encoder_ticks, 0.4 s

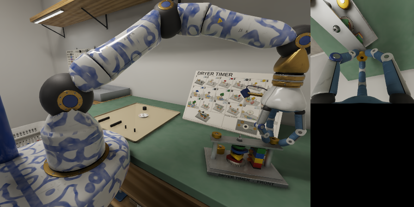R joints 22 51 -55 78 42 72 -30, 390 -435 111, 0 0 -100, 66 -75 1, 21, tips 0 -17 147, 14 8 146, -19 11 147. Torso joints 527. Base. Camera -96 -367 320, 79 55 -29, 57 -82 0
2293,2626,1421,2935,2525,2869,1703,21,0,-17,147,14,8,146,-19,11,147,527,0,0,2048

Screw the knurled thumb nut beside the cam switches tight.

2254,2692,1303,2925,2632,2930,2277,6,0,-5,141,2,4,140,-5,0,140,526,0,0,2048
